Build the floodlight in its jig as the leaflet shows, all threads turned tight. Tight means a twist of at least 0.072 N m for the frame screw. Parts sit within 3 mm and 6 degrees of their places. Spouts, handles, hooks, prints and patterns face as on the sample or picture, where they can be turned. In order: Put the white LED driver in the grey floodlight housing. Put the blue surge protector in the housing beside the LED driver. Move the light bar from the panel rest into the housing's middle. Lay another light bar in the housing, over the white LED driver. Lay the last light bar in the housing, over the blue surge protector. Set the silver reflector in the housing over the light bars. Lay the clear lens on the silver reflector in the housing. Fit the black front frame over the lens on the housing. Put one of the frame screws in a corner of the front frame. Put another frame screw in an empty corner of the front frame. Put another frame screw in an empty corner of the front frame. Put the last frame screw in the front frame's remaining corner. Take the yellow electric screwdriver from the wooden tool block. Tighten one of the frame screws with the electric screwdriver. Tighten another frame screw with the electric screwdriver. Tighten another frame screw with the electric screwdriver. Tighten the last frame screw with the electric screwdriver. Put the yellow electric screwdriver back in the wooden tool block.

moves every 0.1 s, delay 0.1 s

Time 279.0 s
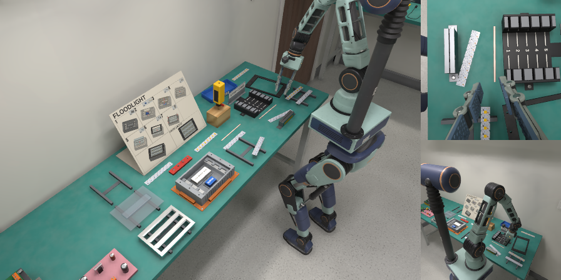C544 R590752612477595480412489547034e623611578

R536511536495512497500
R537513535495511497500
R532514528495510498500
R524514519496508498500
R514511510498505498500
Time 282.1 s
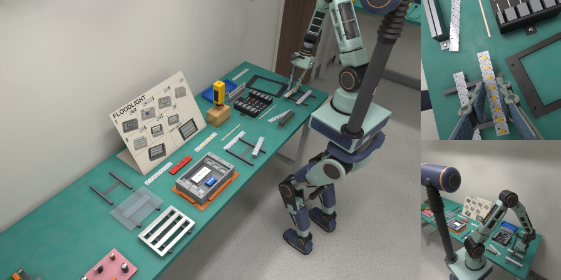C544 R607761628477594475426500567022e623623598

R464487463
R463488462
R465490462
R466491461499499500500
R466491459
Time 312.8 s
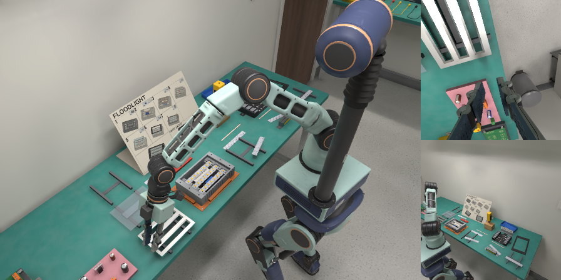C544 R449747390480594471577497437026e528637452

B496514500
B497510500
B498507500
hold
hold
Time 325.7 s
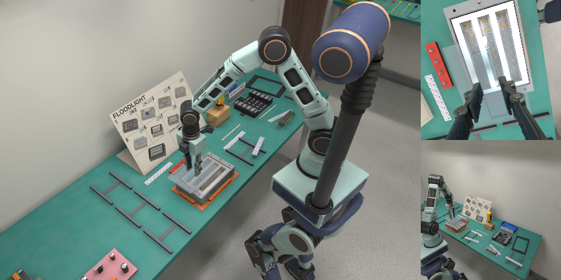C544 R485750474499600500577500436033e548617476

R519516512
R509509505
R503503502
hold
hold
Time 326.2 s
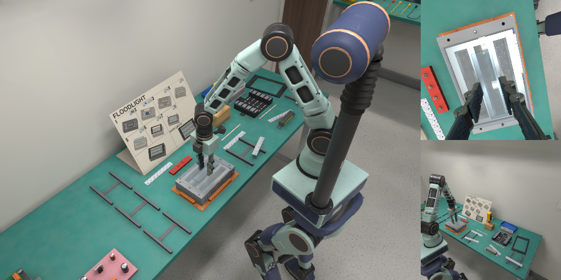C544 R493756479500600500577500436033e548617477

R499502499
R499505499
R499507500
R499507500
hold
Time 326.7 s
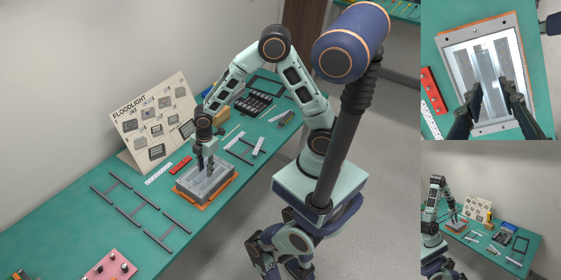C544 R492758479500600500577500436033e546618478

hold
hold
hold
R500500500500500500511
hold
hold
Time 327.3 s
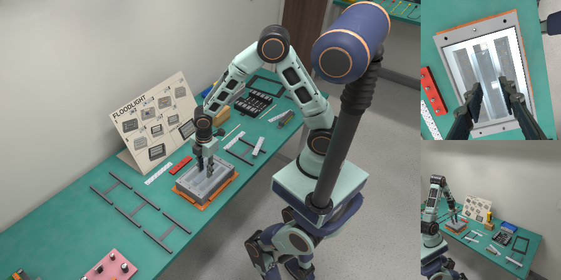C544 R492759479500600500577500436037e546619478

hold
R500497500
R500490500
R503486505499501500486
R507485515499504501500
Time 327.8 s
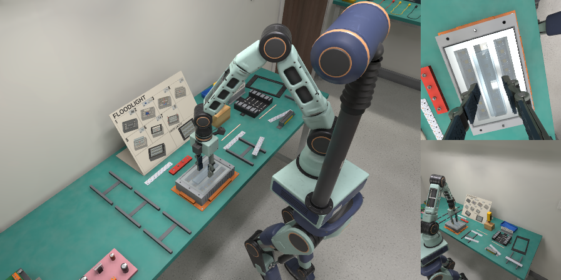C544 R492755479500600500577500436042e548617478

R513487527498507502500
R518487537497510502500
R521488545497511503500
R523490548497511503500
R524491548497512503500
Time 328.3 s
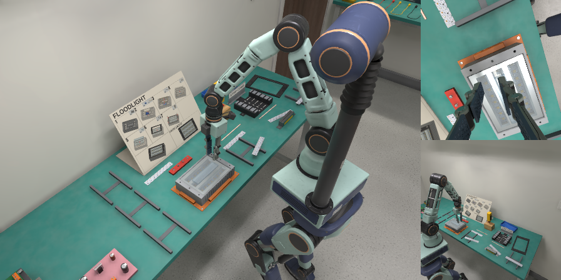C544 R501749497495600496566500425030e559613483

R524492548497512504500
R524493548498512504500
R524493548498512504500
R524494547498512503500
R525495548499512503500e514502512
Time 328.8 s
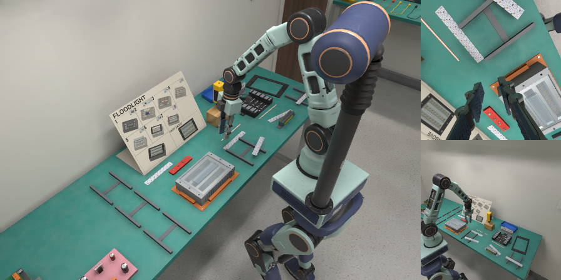C544 R513744524486599492547500412030e571612492

R525496548499511504500e513503513
R524496548499511504500
R525496549499512504500
R525497548499512504500
R525498548500512505500
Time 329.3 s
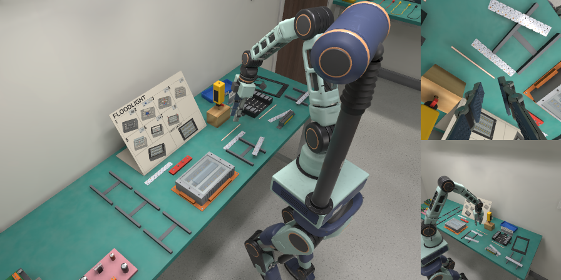C544 R528742553476597494524499403030e580615503

R525499548500512505500
R525498548500512504500
R524499547500512504500
R525500549500512505500
R525501549501512505500
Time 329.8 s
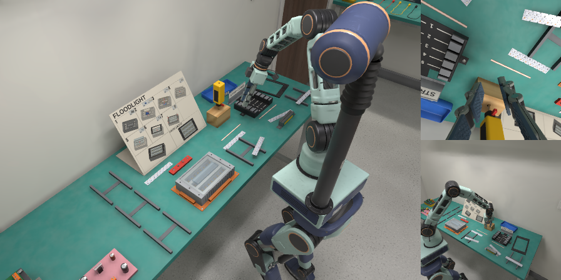C544 R542741580467594499502499400030e588622515

R524502548501512504500
R524502548501512504500
R524504549501512505500
R525505550502512505500
R524507550502512504500
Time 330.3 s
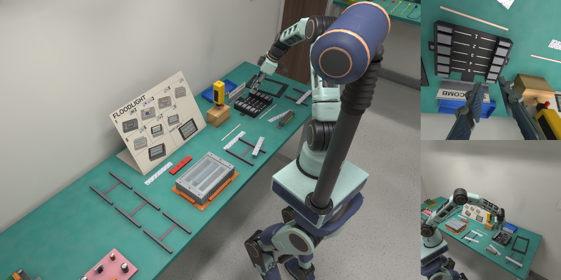C544 R553743604460592506482499402030e594631525

R523509549502512504500
R521512548502512504500
R521516547503512505500
R518523543503512504500
R517531538503512504500
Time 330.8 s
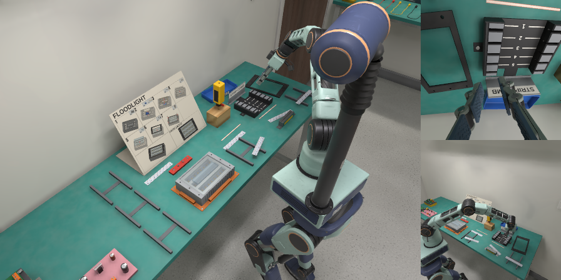C544 R566751633456588519459499409030e601653539

R510533528503511503500
R505530515503508502500
R501520506502505501500
R500509501
hold
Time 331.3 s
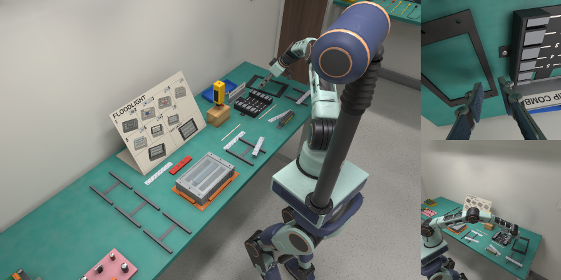C544 R569764641455585527448500414030e603664544

R500499500501500500500
hold
hold
R500508501
R500515501500499501500
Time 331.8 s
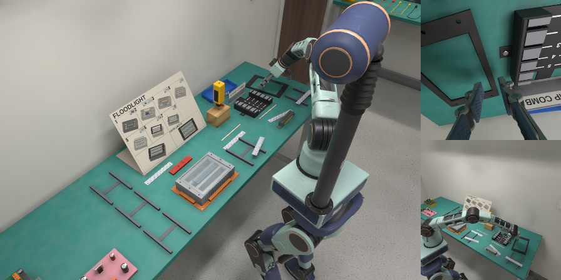C544 R569765641455585528448500414030e603664544

R500518501
R501515500
R500511500
R500508500
hold
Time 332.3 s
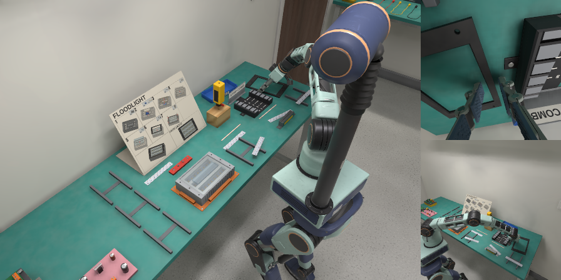C544 R570772641454585527449500414030e604669545

hold
R500503500
R500503500500500500490
R500503500500500500490
R500503500500500500490
R500503500500500499477
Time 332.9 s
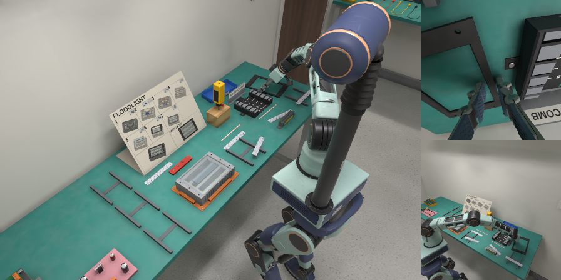C544 R570772641454584528449500414020e604669545

hold
hold
hold
hold
hold
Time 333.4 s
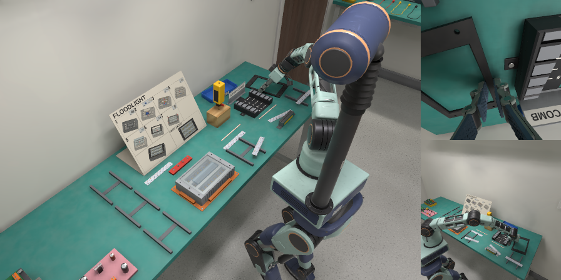C544 R569772641454585528449501414013e604669545

hold
R500499501
R500495501
R500489500
R500483499500501500500
R499477496500502500500
R496471492501505500500
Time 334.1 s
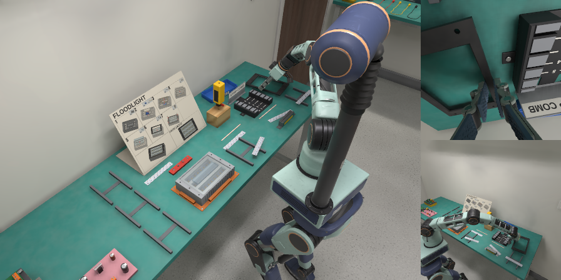C544 R569765640455585528447500415013e604663544

R491467482501509500500
R486465472500512499500e485444474
R482469464500514499500e480445469
R479473460500516499500
R478477455499516499500
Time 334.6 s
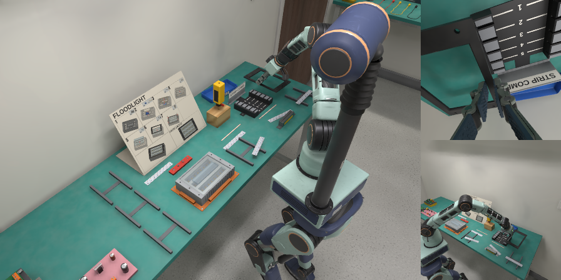C544 R563750627462584538431502428013e599641533

R478481454499516500500
R476485453500516500500
R476488454500515499500
R476491456499515499500
R477493459499514499500
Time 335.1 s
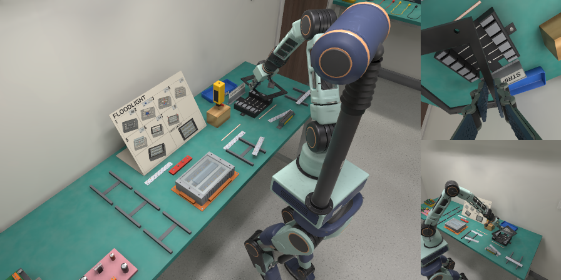C544 R551741602476584548412502452013e586620511

R479495463499512499500
R482497468499511499500
R484498471500510499500e464497469
R483498472500510499500
R483498471500510499500
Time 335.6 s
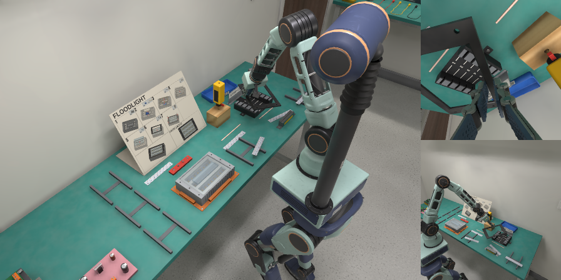C544 R540738581489585552403503475013e561613488

R482499471500510499500e462506461
R482500470500510499500e464509459
R481501467500512499500e462514453
R477500462500513499500e463518446
R474501458500514498500e464524441
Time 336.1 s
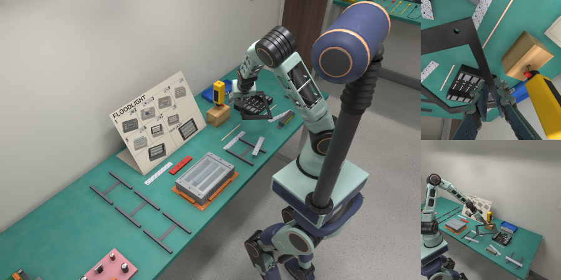C544 R531738566499585553400503494013e546617469

R472502456501516499500
R471503454501517499500
R470504453500516499500
R470505454500516499500
R470507454499516499500
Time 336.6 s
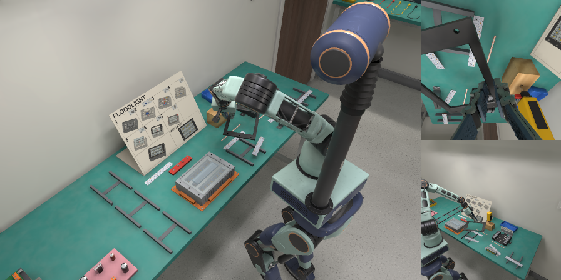C544 R516739541516585551403504524013e530633436

R470508455499516499500
R469509455499516500500
R468510454499516500500
R468511455499516499500
R468512456499514499500e491527490
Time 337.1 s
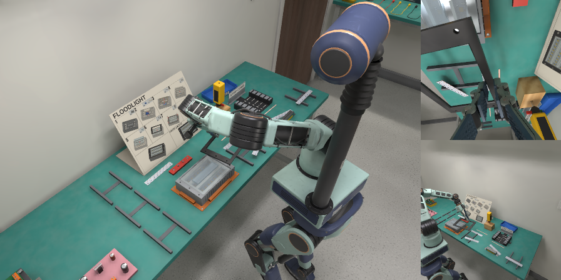C544 R498744513533584542417505555013e524654417

R469512458499511500500e492524493
R471512461498506500500e495519494
R474512467498502500500e497514496
R478512473
R482511478
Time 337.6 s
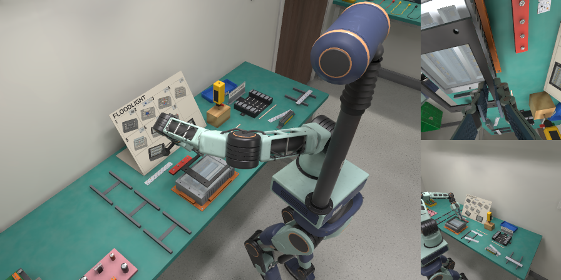C544 R484750493538585538423506564013e522665413

R487510485
R492509492
R496506496
R498502498
hold
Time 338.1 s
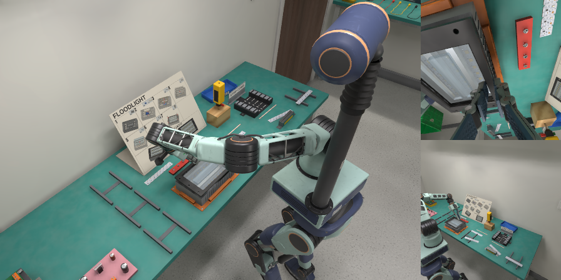C544 R480754489537585537423506564013e521667413

hold
R500502501498500497500
R501506502497500495500
R501508502
R500507500
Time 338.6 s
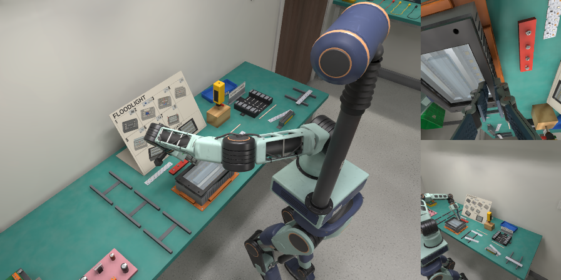C544 R480757489541584535423511563013e519669416

R500505499
R500503500
hold
R500500500
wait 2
R500500500500500500511
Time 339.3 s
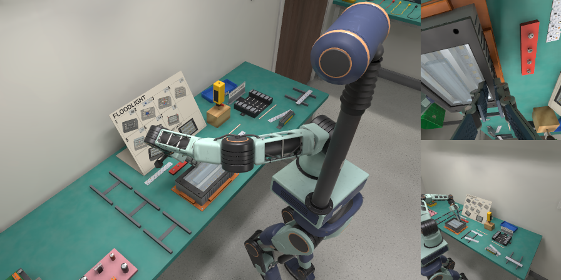C544 R480758489541584535423511563013e519670416

hold
hold
hold
R500499500
R500494500
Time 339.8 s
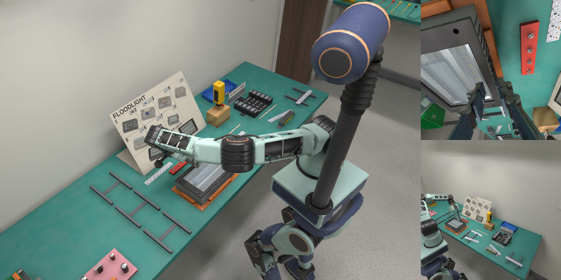C544 R480758489541584535423511563024e519670416

R499489500499500501495
R492484501496500505500
R483484503493501509500
R474492504490501512500
R468503505489501514500
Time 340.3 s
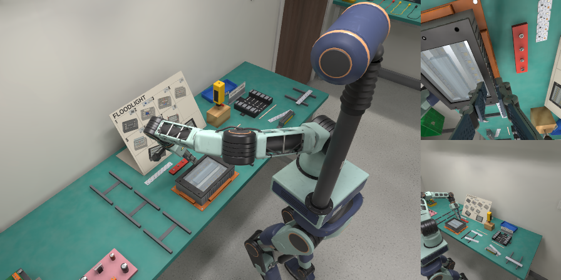C544 R476752490535589530423509563020e519663419

R467512507488501515500
R470517508488500514500e492496526
R477523507489500514500
R483527505490501514500
R491525502491501511500
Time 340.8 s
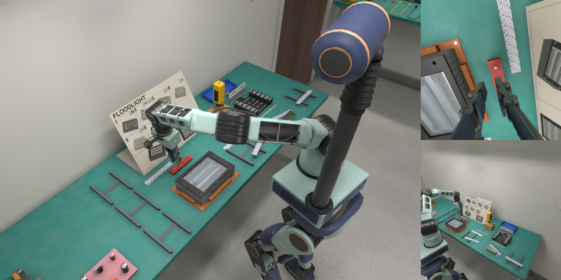C544 R460759493512599509422503563020e515659433

R496519501494500507500
R499510500497500504500
R500503499
hold
hold
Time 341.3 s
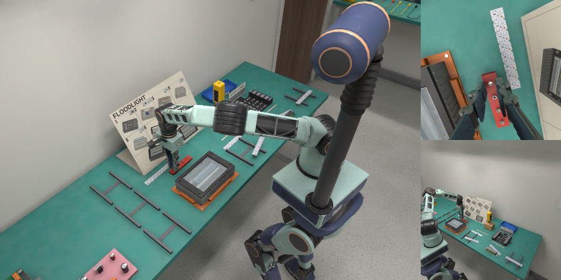C544 R458767493500600499423501563020e514658439

R499503499501500500500
R499505499
R499507499501500500500
R500507500
hold
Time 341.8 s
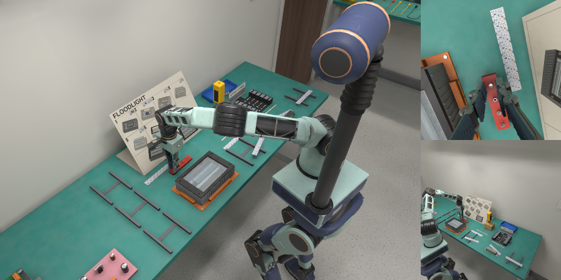C544 R457769493500600500423500563020e514659438

R500502500
R500501500500500500488
R500500500
hold
hold
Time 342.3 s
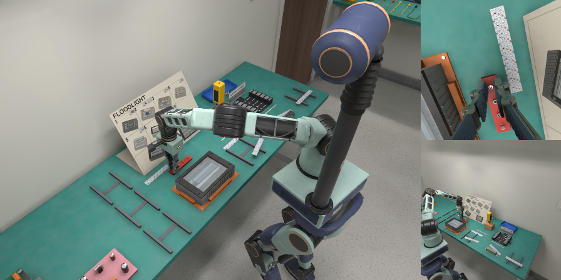C544 R457770493500600500423500563009e513659438

hold
R500500500500500500497
hold
hold
R500496500
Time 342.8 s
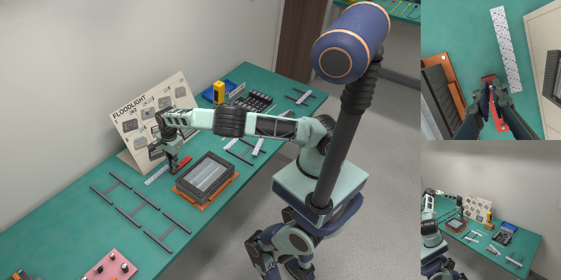C544 R457770493500600500423500563008e513659438

R500489499
R502477496
R506467491e511481489
R514466480e518476479
R522471468e524472472
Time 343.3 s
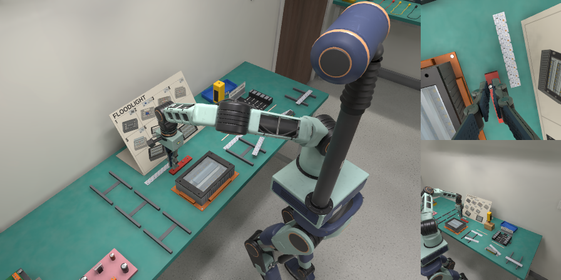C544 R459759490499600500423499563008e519651433

R528480461e528473470
R531487458499500499500e530476470
R532493457e530479471
R531497458e531482473
R531503458e530486475
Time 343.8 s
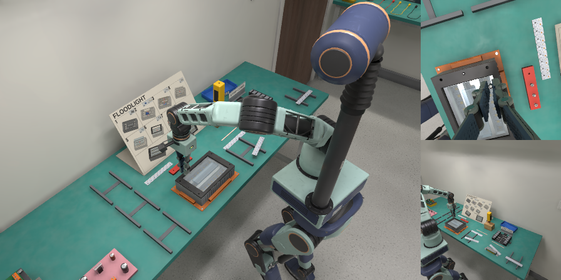C544 R475750469499600500423500563008e536637417

R528507461e526491478
R520510470
R513512478
R506508489
hold
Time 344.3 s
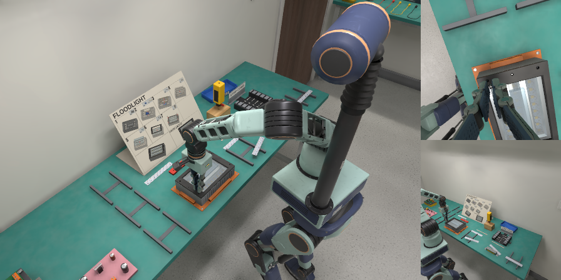C544 R487755452500600500423500563008e545635409

R500500500
hold
hold
R498501500
R497504500
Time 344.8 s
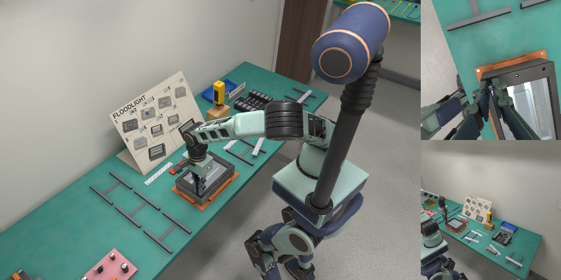C544 R487755452500600500423500563008e545635409

R498506500
R500507500
hold
hold
hold
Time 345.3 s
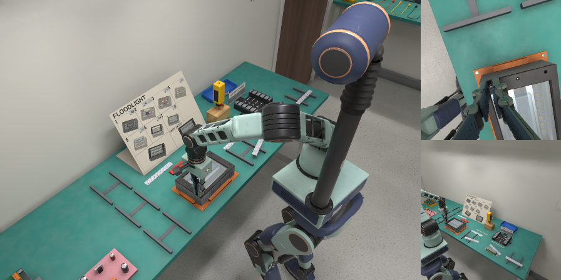C544 R486758452500600500423500563008e544636409

R500501500500500500509
hold
R500500500
hold
R500498500
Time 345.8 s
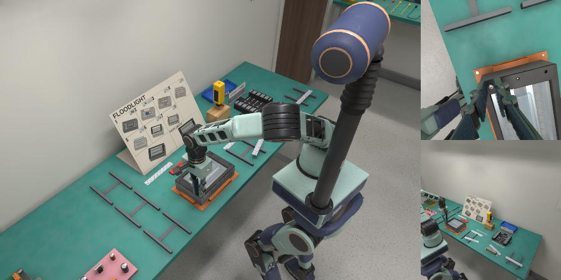C544 R486758452500600500423500563017e544636409

R500492500
R498487504
R494486511500500500503
R489489522
R484493533e480506516
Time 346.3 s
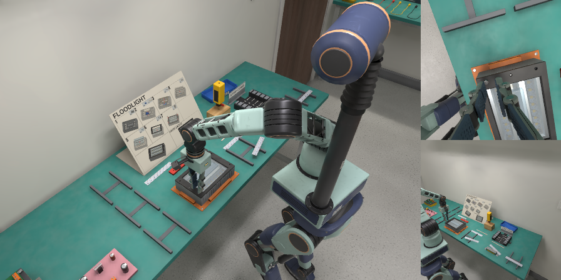C544 R484752457500600500423500563020e543634412

R481497540e474511520
R478500543e472513525
R478503544e471514528
R478504543e473515529
R479507543e473518530
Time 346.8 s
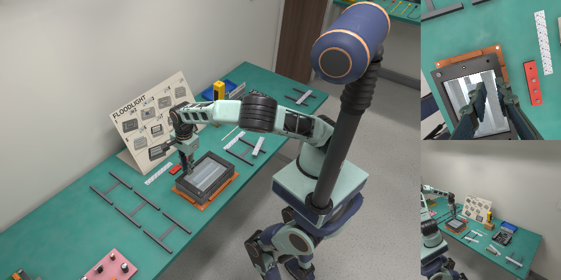C544 R473752477501600500423501563020e531640422

R479511542e475520530
R480517538500500501500e477522529
R483525532
R489527522
R494524510
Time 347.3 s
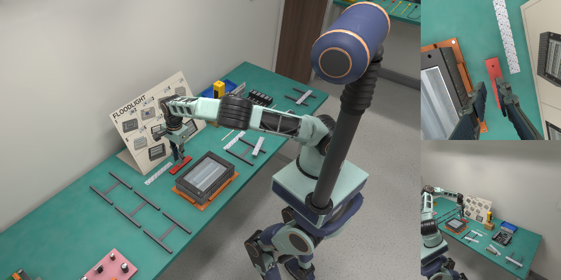C544 R462763498501600499423501563020e515654440

R498516503
R500507501
hold
R500500500
hold
R500501499
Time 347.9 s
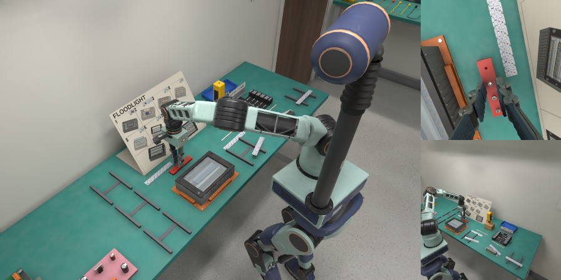C544 R462767499500600499423500563020e514656441

R500503499
R500506499501500500500
R500507499
R500506499
hold
